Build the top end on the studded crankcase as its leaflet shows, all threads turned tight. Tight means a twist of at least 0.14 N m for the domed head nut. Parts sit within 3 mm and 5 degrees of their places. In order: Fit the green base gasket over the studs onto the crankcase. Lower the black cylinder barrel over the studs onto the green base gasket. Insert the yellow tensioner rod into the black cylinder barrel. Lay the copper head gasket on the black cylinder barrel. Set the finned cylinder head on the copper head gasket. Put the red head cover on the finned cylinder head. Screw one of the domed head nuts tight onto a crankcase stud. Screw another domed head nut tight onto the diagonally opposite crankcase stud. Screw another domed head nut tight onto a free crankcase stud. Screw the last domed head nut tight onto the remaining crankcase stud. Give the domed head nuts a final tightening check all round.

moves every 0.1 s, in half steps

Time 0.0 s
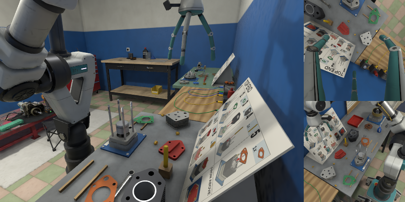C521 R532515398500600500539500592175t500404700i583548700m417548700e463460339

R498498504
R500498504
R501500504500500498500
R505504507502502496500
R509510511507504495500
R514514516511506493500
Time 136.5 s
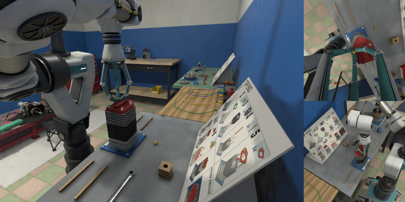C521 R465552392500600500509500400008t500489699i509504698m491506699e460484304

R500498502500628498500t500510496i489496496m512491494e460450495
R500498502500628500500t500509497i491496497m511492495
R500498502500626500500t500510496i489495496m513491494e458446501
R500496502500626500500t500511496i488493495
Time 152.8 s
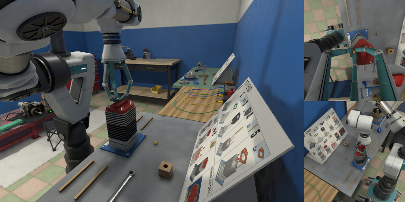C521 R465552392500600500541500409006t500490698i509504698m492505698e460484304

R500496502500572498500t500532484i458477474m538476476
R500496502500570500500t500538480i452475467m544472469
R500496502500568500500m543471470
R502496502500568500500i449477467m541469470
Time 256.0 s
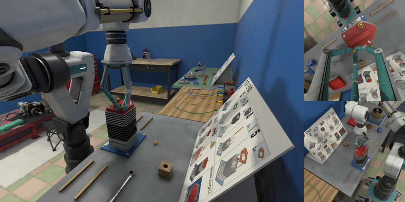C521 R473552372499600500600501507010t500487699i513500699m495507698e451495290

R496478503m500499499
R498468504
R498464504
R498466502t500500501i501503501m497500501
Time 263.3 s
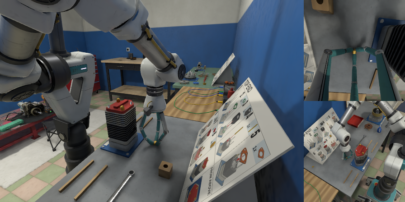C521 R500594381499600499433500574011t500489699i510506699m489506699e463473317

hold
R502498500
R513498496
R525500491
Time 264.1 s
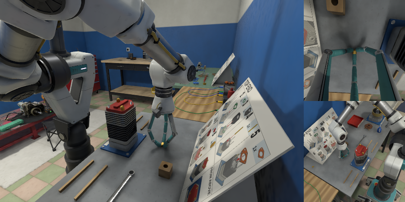C521 R508594377499600500433500574010t500490699i510506699m489506699e464476315

R523502493
R510500497
hold
hold
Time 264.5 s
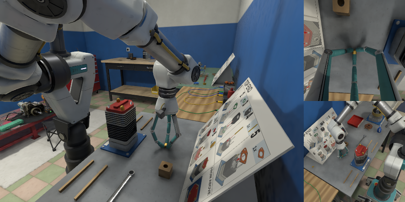C521 R511594376499600499433500574010t500489699i510506699m489506699e465477315

hold
Rt500501500i499499500m501499500
Rt500501500i500501500m501500500
Rt500499500i501501500m499501500
Rt500498500i502501500m498501500
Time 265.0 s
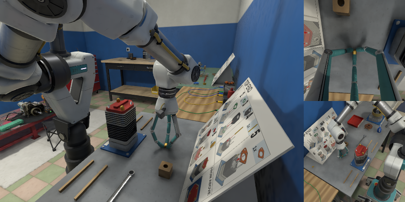C521 R511594376499600499433500574012t500489699i511507699m488507699e465477315

Rt500497500i502501500m498501500
Rt500497500i503501500m497501500
Rt500493500i506503500m495503500
Rm496502500
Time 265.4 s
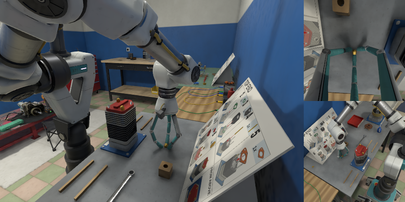C521 R510594376499600499433500574023t500483699i515509699m484509699e465477315

hold
hold
R500496502t500499500
R500492502
R500486502
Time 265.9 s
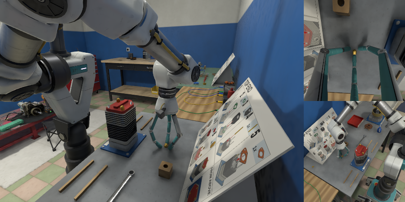C521 R511594376499600499433500574027t500480699i518510699m483510699e465477315

R500476504
R498470504
R498466502
R498472502
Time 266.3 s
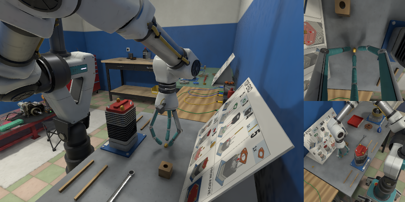C521 R510589376499600499433500574027t500480699i518510699m483510699e463475315

hold
hold
hold
hold
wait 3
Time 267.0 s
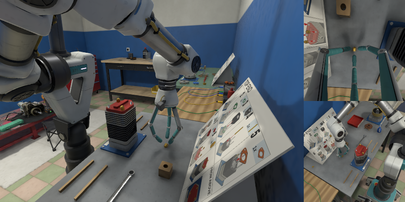C521 R511588376499600499433500574028t500480699i518510699m483510699e462474314

R498500502500518500500
R498502500500536500500
R498504498500560500500e499504494
R496506498498576500500
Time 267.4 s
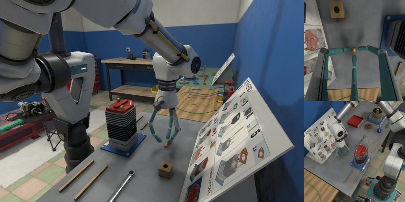C521 R510588376499600500449500586028t500480699i518510699m483510699e462473315

R496508498498588500500e501510490
R496508498498590498500e501508492
R496508498500588498500
R496508498500582500500
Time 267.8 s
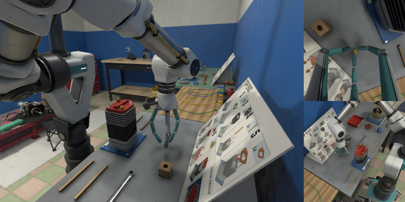C521 R510590375499600499495501600028t500480699i518510699m483510699e462474314

R496510500500562500500
R498516500500538500500
R498522500500518500500
R498524502
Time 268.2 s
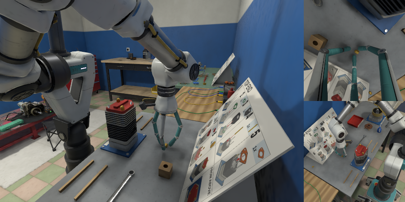C521 R510592375499600500530500595028t500480699i518510699m483510699e462473316

R498516502
hold
hold
R500502502t500502500i498499500m502500500
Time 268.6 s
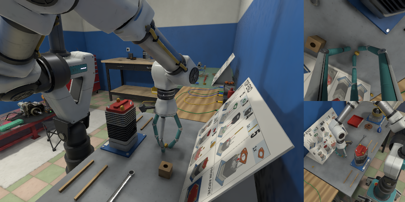C521 R509595375499600500532500595027t500480699i518510699m483510699e463474316

Rt500507500i496498500m503498500
Rt500504500
Rt500504501m503499501
Rt500504501i497498501m503499501
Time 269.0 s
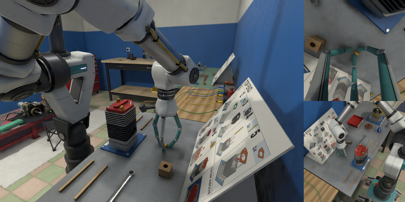C521 R510595375499600500532500595019t500485699i514508699m485508699e463474316

Ri497498500
Rt500503500i496498500m504498500
Rt500503498i496498498m504497498
Rt500504498i495498498m505497498
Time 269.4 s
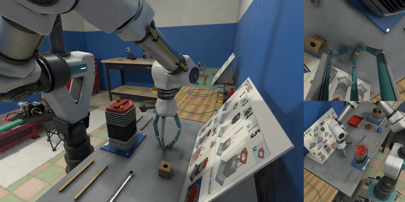C521 R510595375499600500532500595013t500490699i512506699m487507699e463474316

hold
hold
R498478502
R498454502
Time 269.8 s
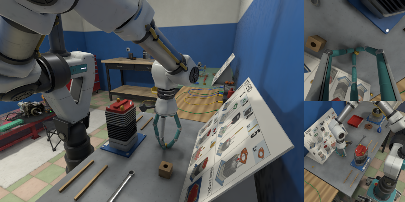C521 R510593375499600500532500595011t500492698i512506699m487506699e463473316

R500422502i496499499
R498404504
R500394504
R500392504
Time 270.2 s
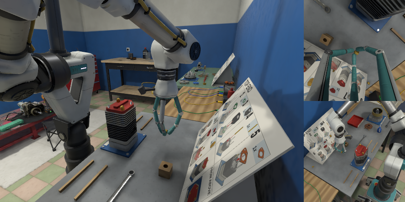C521 R510579375499600500532500595011t500492698i512505699m487506699e457467315

R501394506498496500500
R501402508498490502500
R504430521496468501500
R509464529492446501500
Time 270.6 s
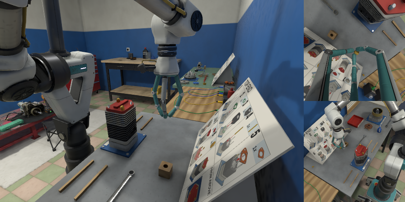C521 R510560376499600498520502598011t500492698i512505699m487506699e452461315

R510494535490432501500
R512506538490428501500e532510532
R508514535490426499500e529512528
R506518531490426499500
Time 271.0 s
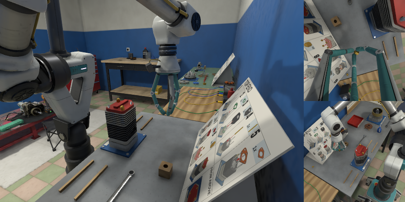C521 R512561381501600493480507598011t500492698i512505699m487506699e457463321

R505520529490426497500
R505520529491428495500
R505520529491428493500
R503522529493428493500
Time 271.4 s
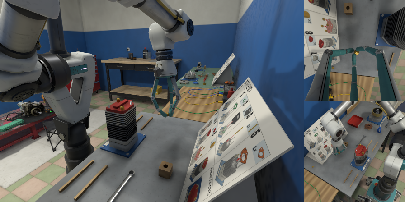C521 R514565386508599489439514578011t500492698i512505699m487506699e461465324

R505522529493426493500
R505522529495426491500
R505522529495426491500
R505520527497428490500e506518485
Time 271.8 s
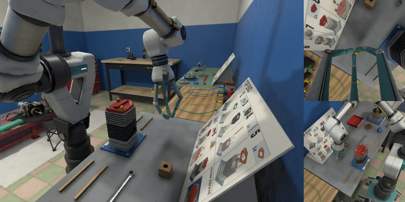C521 R515570391518598491411520541011t500492698i512505699m487506699e464469323

R503520525497428490500
R505520525499428490500
R505522525499426490500
R507524525501426490500
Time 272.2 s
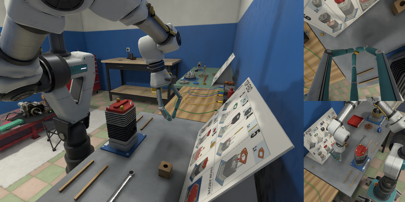C521 R517574396527596502404527491011t500492698i512505699m487506699e465474319

R505522523503428490500
R505522523503428490500
R507520523505428491500e502558454
R509522523507426491500e500564452
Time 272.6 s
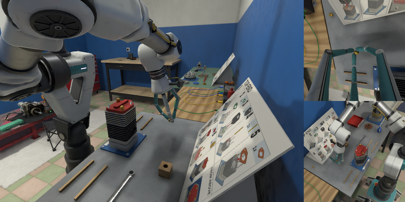C521 R519579401528594517420533450011t500492698i512505699m487506699e466483312

R511522524507426491500
R511522522509426491500
R510520517509428493500
R506518513513432492500
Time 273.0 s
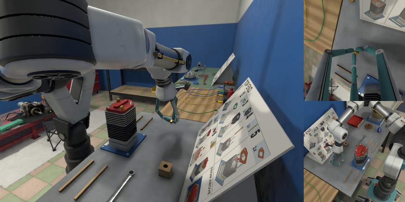C521 R520583406520592534451539422011t500492698i512505699m487506699e467497304

R503524506530452484500
R500532502549476476500
R493538493564494472500
R491536489568500470500
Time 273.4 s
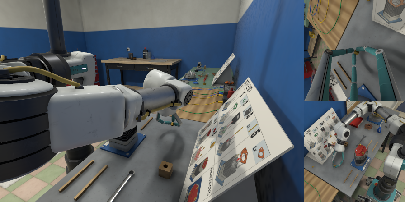C521 R521587408525573563471568432010t500492698i512505699m487506699e458519290

R491534489566500472500
R493530489557502475500e384674460
R497526494540502483500e413628483
R500522498522502489500
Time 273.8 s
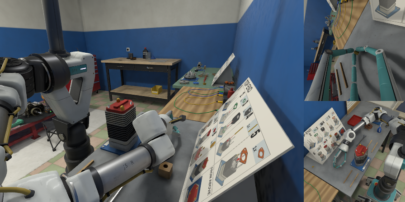C521 R520591406534546582482589458010t500492698i512505699m487506699e438549280

R500520502
R500518504504500499500
hold
R498504504
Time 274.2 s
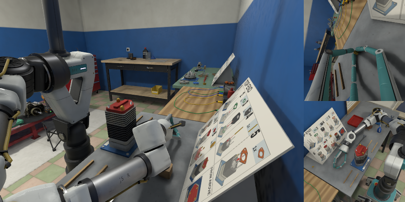C521 R520593406535543583483590461010t500492698i512504699m487505699e435555281

hold
hold
hold
Ri497500499m503500499
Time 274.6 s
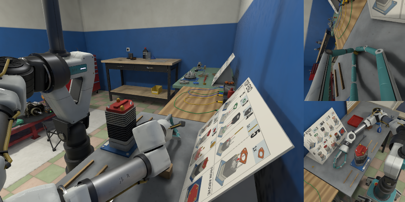C521 R520594407535543583483590461010t500491698i512504699m487505699e435555281

Ri499500500m501500500
Rt500499500i501500500m499500500
R500498504i501501500m499501500
Rt500498500i502502500m498502500
